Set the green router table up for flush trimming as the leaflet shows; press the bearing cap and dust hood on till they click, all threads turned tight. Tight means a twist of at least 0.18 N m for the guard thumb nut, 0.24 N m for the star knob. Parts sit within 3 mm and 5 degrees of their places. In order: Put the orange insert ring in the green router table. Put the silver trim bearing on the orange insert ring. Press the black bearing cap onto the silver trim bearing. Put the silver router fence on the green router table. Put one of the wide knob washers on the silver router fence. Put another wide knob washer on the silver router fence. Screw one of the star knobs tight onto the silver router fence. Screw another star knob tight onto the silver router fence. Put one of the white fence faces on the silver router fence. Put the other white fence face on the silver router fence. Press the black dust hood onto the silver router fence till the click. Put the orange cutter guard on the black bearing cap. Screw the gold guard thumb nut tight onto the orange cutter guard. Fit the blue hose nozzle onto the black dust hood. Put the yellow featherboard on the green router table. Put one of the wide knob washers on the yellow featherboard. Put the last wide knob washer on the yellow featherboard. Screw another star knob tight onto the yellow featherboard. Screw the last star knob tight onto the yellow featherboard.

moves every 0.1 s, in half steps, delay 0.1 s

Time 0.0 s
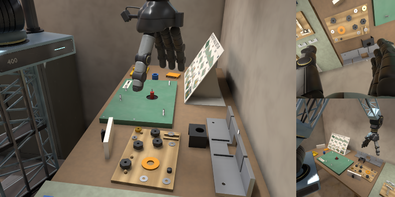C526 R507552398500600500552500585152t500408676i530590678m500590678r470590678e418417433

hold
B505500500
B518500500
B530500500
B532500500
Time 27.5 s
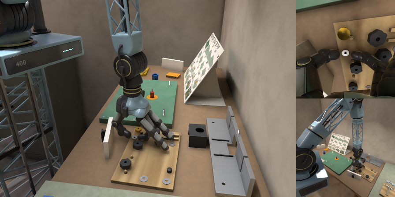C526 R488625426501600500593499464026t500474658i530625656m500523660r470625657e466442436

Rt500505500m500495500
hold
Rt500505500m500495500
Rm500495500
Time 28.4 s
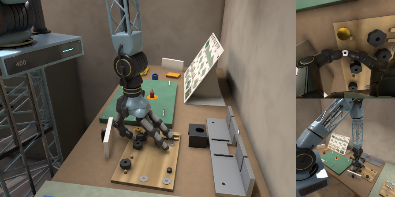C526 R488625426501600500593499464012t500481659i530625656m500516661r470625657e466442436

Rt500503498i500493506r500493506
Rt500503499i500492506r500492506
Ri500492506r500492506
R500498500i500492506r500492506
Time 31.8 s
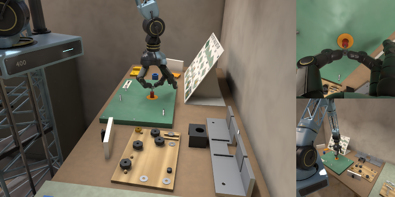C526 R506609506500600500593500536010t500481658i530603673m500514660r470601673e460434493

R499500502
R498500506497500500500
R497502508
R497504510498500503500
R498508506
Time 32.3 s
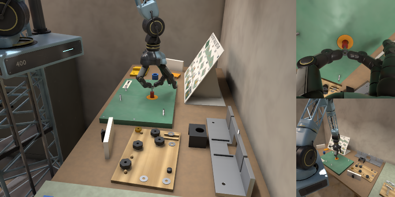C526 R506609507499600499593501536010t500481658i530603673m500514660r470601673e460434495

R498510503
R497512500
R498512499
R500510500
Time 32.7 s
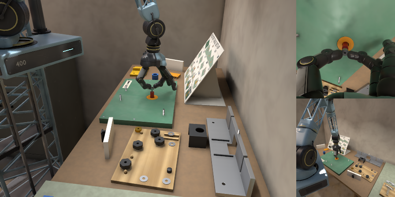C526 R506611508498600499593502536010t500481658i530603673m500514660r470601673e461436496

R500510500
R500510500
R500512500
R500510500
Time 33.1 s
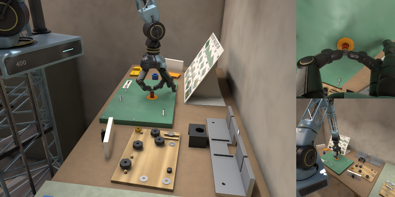C526 R506614508498600499593502536010t500481658i530603673m500514660r470601673e463437497

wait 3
Rt500502499i500499500m500497499
Rt500501500i500499500m500499500
Rt500499500i500501500m500501500
Ri500501500
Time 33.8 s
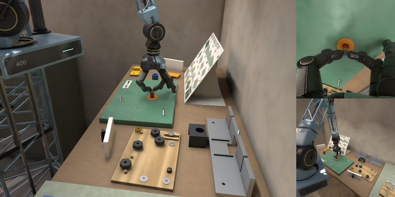C526 R506615508498600499593502536011t500480658i530603673m500515660r470601673e464438497

Rt500498500m500502500
Rt500498500m500502500
Rt500495500m500505500
Rt500493500i500511493m500509500r500512493
Rt500495500i500514491r500516490
Ri500517488r500516489
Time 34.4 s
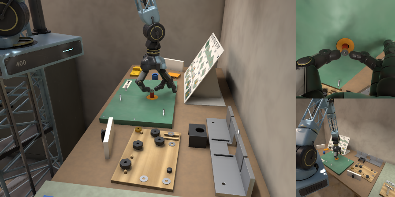C526 R506615508498600499593502536023t500475658i530607670m500521660r470606670e464438497

Rr500513490
Ri500506495r500509493
R500498500i500505496r500506495
R500494500i500505496r500503497
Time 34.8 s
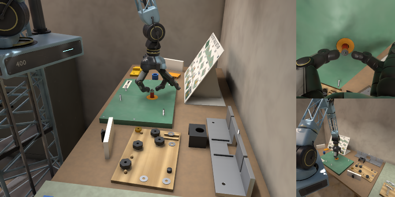C526 R506615508498600499593502536028t500473658i530620661m500525660r470622659e464438497

R500486493i500504496
R501476481500502500500
R503474458500506500500i500502498
R504480426500512500500i500504496r500501500
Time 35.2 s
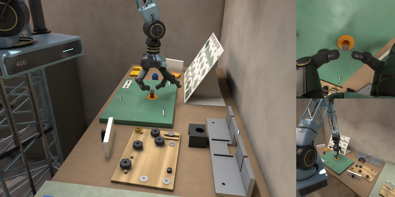C526 R506611505498600499594502535028t500473658i530621660m500525660r470624657e462436495

R505488400500518500500
R506494389500520500500
R507496387500518500500i500503497
R507498387500518500500
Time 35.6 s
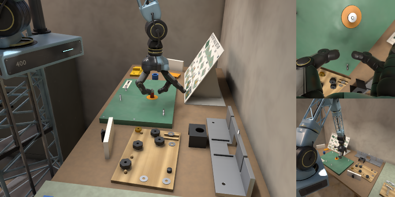C526 R508609485498600499597502523028t500473658i530622660m500525660r470625657e462433483

R507500387500520500500
R507500387500520500500
R507500387498520499500i500503497
R507500387498518499500
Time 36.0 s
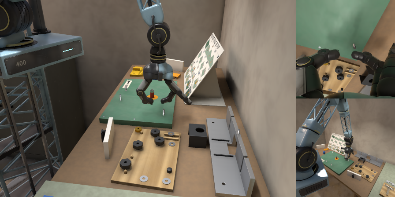C526 R510609461498600500600502509028t500473658i530621661m500525660r470625657e463433468

R506500389501518498500
R507500387501518498500i500503497
R509500385498520499500
R508500390498520499500i500503497
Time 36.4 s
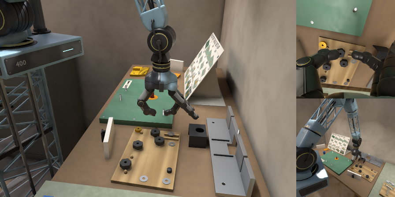C526 R512609437499600500600501495028t500473658i530619662m500525660r470625657e463435452

R506500389500518500500i500503497
R506500386500518500500i500506494
R507502387498520499500e500520448
R508506390498520499500e502524450
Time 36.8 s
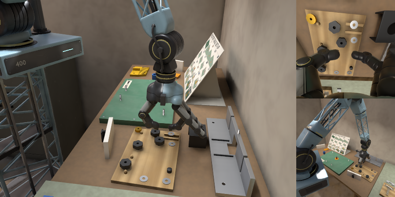C526 R514609413499600500598501481028t500473658i530618663m500525660r470625657e463438439

R508512390498518499500e504530444
R508520390500518497500e506536440
R507530409500516497500
R504536439498510499500
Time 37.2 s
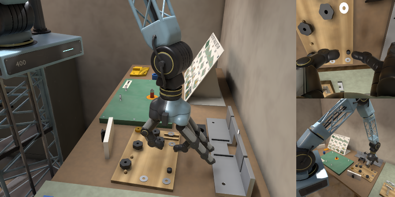C526 R516612390500600500595500468028t500473658i530619662m500525660r470625657e464444427

R503532468498504499500
R501518488
R500506497
hold
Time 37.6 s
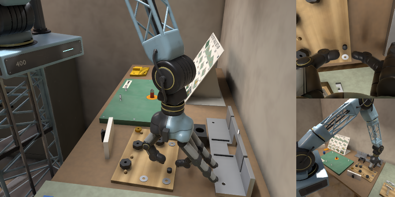C526 R516618383500600500594500465028t500473658i530619662m500525660r470625657e466450421

R500500500
hold
hold
R499510502500502500500t500503500m500497500
R498522503t500505500m500495500
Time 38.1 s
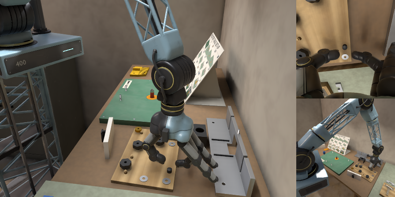C526 R516618383500600500594500465028t500473658i530619662m500525660r470625657e466450421

R498528503t500501500m500499500
R499526502t500502499i500503497m500496499r500497502
R500520500t500501500i500506495m500498500r500499500
R500514500t500500499m500498499
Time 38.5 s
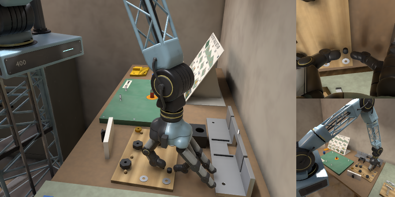C526 R516623384500600500593500464021t500476658i530618663m500521660r470623659e468454420

Rt500502499i500503497m500496499r500496503
Rt500502500i500503497m500500501r500502499
Rt500501500i500501499m500498500r500501500
Rt500501501i500503498m500501501r500503498
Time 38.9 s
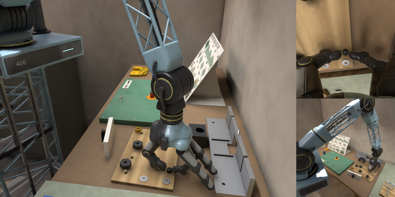C526 R516624384500600500593500464017t500478657i530623659m500518660r470623658e469455419

Rm500499500
Rt500504500m500496500
Rt500505500
Rt500505500m500495500
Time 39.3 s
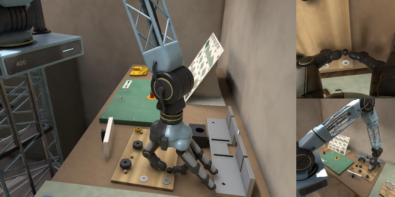C526 R516624384500600500593500464014t500480658i530623659m500517660r470625657e469455419

Rt500504500m500495500
Rt500500499m500498499
Rt500501498i500499500m500496497r500498502
Ri500498502r500496504
Rt500504499i500497502m500495498r500495504
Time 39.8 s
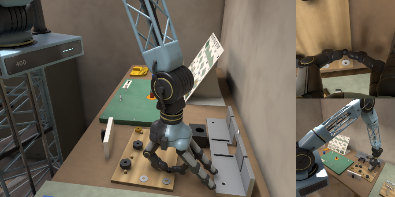C526 R516624384500600500593500464009t500482658i530622659m500514660r470624657e469455419

R500496500r500496504
R500492500t500503499i500499500r500497503
R500486500i500502498r500496503
R499480502t500503498i500503497m500495498r500497502
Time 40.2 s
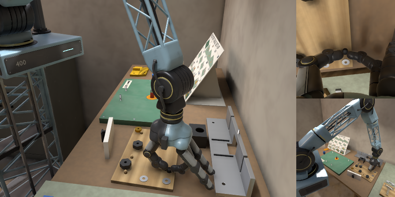C526 R516624384500600500593500464007t500483658i530614666m500513659r470619662e468454420

R499466504t500504498i500504497m500494497
R499454514502498501500i500503498m500493497r500502498
R498444543502490501500t500505498i500502498r500503498
R495444573500484500500t500506497i500501499m500492496r500503498
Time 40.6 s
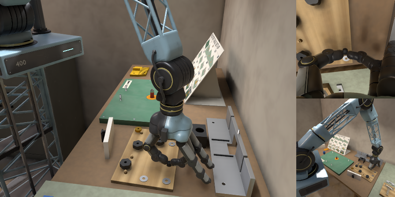C526 R516617385500600500594500465007t500483658i530613667m500513660r470611668e466449422

R494456594500480500500i500499501m500491496r500502498
R493472606499478502500t500507497i500494504m500490495r500499500
R493486609499476502500t500507496m500489494r500498501
R493492613502476501500t500508496i500495503m500488494r500493504
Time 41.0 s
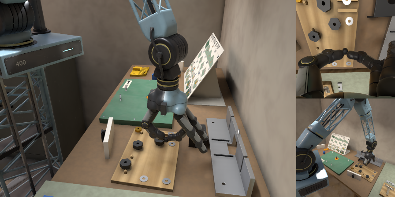C526 R515608403500600500598500478006t500483658i530613667m500513660r470612667e462439433

R493496613502476501500i500495503m500487493r500492505
R494498611502476501500i500494503r500492505
R493500613502476501500i500494504r500492504
R493500613502476501500i500494503r500494503
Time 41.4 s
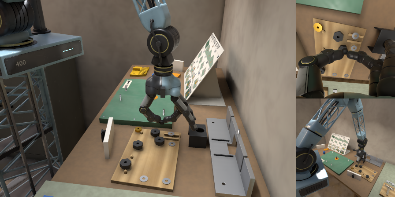C526 R513606427500600500600500496006t500483658i530605671m500513660r470605672e462434445

R494500611500476500500
R493500613500478500500i500498501r500495502
R493500613502476501500i500497501
R492500610502476501500
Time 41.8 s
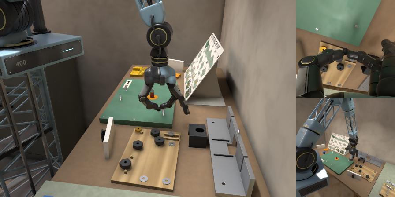C526 R511607451500600500599500513006t500483658i530600674m500513660r470598675e462432458

R494500611500476500500
R493500613500476500500i500497501
R493500613500476500500
R494500611502476501500
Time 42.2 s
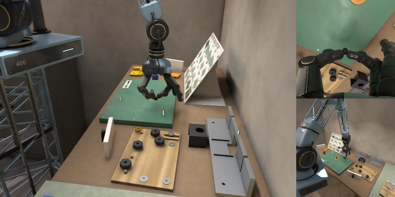C526 R509607475500600500595500531006t500483658i530596676m500513660r470595676e462431472

R492498610502476501500
R493500606500478500500
R494504584501482498500
R495506558501488498500
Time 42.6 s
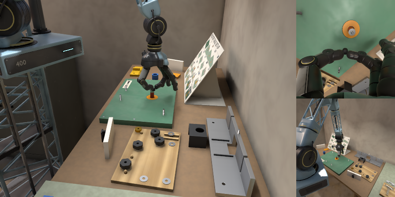C526 R507607498499600500589501546006t500483658i530595676m500513660r470595676e460432486

R499504529
R500502510502498501500
R500500500
hold
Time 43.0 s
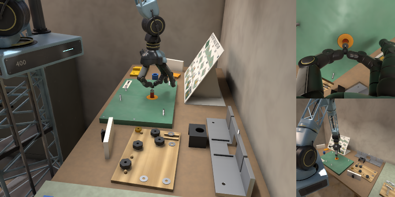C526 R506608507500600500586500551006t500483658i530595676m500513660r470595676e460433491

hold
hold
hold
hold
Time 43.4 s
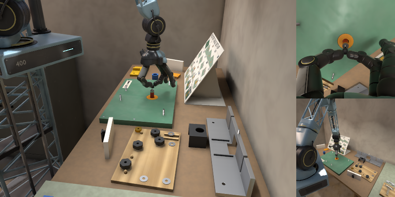C526 R506608506499600500586500552006t500483658i530595676m500513660r470595676e461433490

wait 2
R499500502
R498502503498500499500
R498506503
R498510506
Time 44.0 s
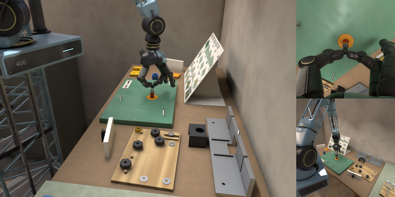C526 R506608507500600500586500552006t500483658i530595676m500513660r470595676e460433491

R500512503
R500512500
R498510499
R498510499
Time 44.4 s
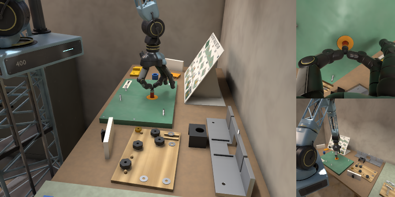C526 R506610507500600500586500552006t500483658i530595676m500513660r470595676e462435492

R501512498
R501512498
R501514498
R501516498
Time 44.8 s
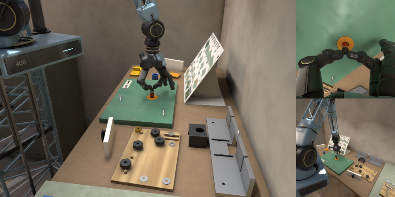C526 R506612508500600500586500552006t500483658i530595676m500513660r470595676e463436493

R501500498
hold
hold
hold
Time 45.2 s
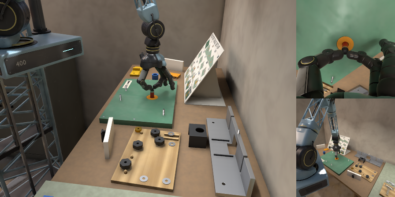C526 R506612508500600500586500552006t500483658i530595676m500512660r470595676e463436493

hold
hold
R500500500
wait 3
Rt500507497m500490495
Rt500502499m500497498
Rt500499500m500501500
hold
Rt500498500
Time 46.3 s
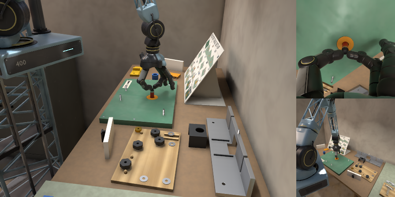C526 R506612508500600500586500552007t500482658i530595676m500513660r470595676e463436493

Rt500498500m500502500
Rt500496500m500504500
Rt500494500i500511494m500508500r500511494
Rt500494500i500517491m500508500r500517491
Rt500496500i500517491r500517490
Ri500516490r500515490
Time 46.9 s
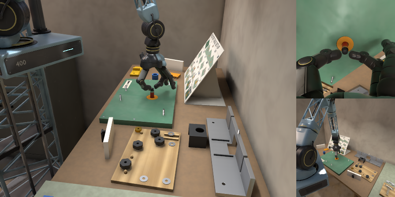C526 R506612508500600500586500552019t500477658i530603672m500520660r470604672e463436493

Ri500514490r500513490
Ri500510491r500510492
R500496497i500506494r500507494
R500490497i500504496
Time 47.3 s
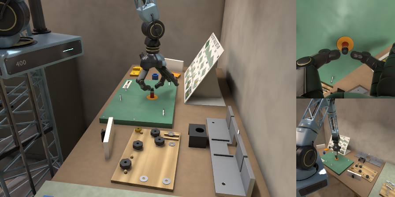C526 R506612508500600500586500552024t500475658i530621660m500522660r470621660e463436493

R500486497
R500484500i500505496
R500484500i500505496r500501500
R500484500i500505496
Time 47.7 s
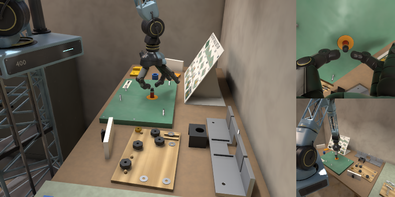C526 R506609507500600500586500552024t500475658i530621660m500522660r470624657e461434492

R500488500i500502498
hold
hold
hold
